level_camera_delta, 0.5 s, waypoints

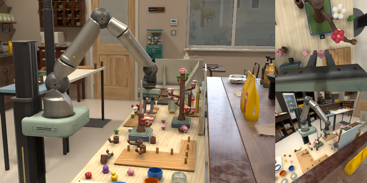R 57 425 1603, -5 99 -15, -96 -1 27, 25. Camera 526, 0 19 98, 100 0 0

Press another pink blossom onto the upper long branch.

R430416495503461500475
